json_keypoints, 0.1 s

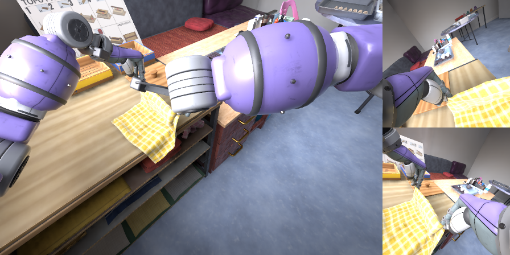R 527 37 116, 14 24 -96, 97 -23 8, 0, tips 11 47 123, 22 48 125, 2 53 127, -13 47 121. L 660 168 115, 2 -11 -99, -83 56 -8, 0, tips 10 -49 122, 22 -48 125, 1 -54 127, -12 -46 122. Base. Head 0 50. Camera 196 0 437, 64 0 -77, 0 -100 0
{"right": {"points": [510.7, 8.2, 231.2, 517.3, 38.9, 114.9, 536.7, 34.3, 116.5], "thumb": [10.8, 46.7, 122.7], "index": [21.9, 47.9, 124.9], "middle": [1.7, 53.0, 127.4], "ring": [-13.0, 47.0, 121.4]}, "left": {"points": [658.4, 181.3, 234.3, 651.9, 173.1, 114.4, 668.5, 162.0, 115.9], "thumb": [10.3, -49.0, 122.4], "index": [21.6, -48.0, 124.9], "middle": [1.2, -53.6, 127.0], "ring": [-12.4, -46.5, 121.9]}, "base": [0.0, 0.0, 0.000], "head": [0.002, 0.872]}

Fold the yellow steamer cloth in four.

{"right": {"points": [495.6, 20.4, 227.8, 507.0, 49.9, 111.6, 526.2, 44.9, 113.9], "thumb": [20.7, 83.8, 99.1], "index": [18.1, 23.2, 111.4], "middle": [5.7, 35.6, 117.7], "ring": [-13.0, 47.7, 121.3]}, "left": {"points": [643.8, 196.1, 231.0, 640.4, 185.9, 111.1, 656.8, 174.6, 113.3], "thumb": [21.0, -85.2, 99.5], "index": [17.9, -24.1, 112.1], "middle": [5.5, -36.9, 118.0]}, "base": [0.0, -0.2, 0.000], "head": [0.001, 0.872]}
